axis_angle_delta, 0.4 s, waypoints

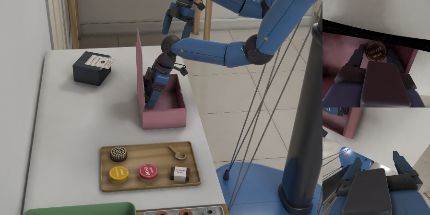R 396 -268 157, 29 21 -93, 59 -81 0, 94. L 513 -51 23, 34 0 -94, 0 -100 0, 69. Base. Camera 665 1464 1072, -10 -81 -58, -99 12 2

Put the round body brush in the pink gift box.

right position: 0.0 0.0 0.0
left position: 0.0 0.2 6.8; rotation: -0.17 0.62 -0.77 0.4; gripper: 7.6
base: 0.0 0.0 0.0
